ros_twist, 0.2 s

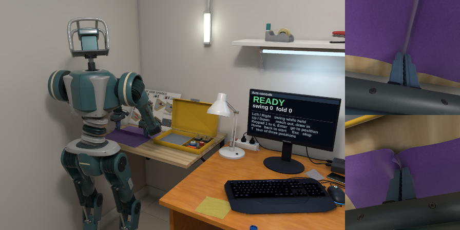R 472 -102 28, 3 7 -100, -95 31 0, 2. L 555 156 29, 2 5 -100, -95 32 0, 2. Base. Camera -1352 -874 813, 91 28 -31, 29 -96 -2

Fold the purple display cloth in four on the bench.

right_twist: {linear: {x: 0.000, y: 0.002, z: 0.004}, angular: {x: 0.00, y: 0.00, z: 0.00}}
right_gripper: {position: 0.003}
left_twist: {linear: {x: 0.003, y: 0.000, z: -0.002}, angular: {x: 0.00, y: 0.00, z: 0.00}}
left_gripper: {position: 0.003}
cmd_vel: {linear: {x: 0.000, y: 0.000}, angular: {z: 0.00}}
